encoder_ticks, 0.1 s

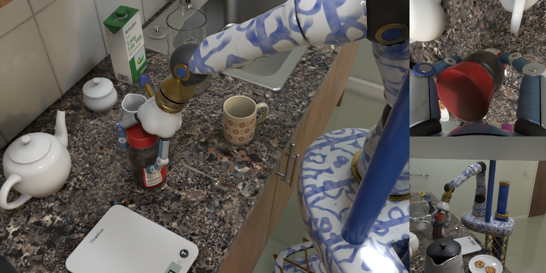R joints -107 25 -41 105 34 32 153, 213 528 104, 13 44 -89, -24 -86 -46, 78, tips 0 -40 147, 43 25 147, -44 25 146. Torso joints 532. Camera -405 550 796, 65 -17 -74, -27 -96 -2
832,2334,1577,3246,2434,2408,3784,78,0,-40,147,43,25,147,-44,25,146,532

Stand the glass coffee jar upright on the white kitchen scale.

823,2319,1565,3236,2416,2430,3792,58,0,-12,136,5,3,132,-6,4,133,532
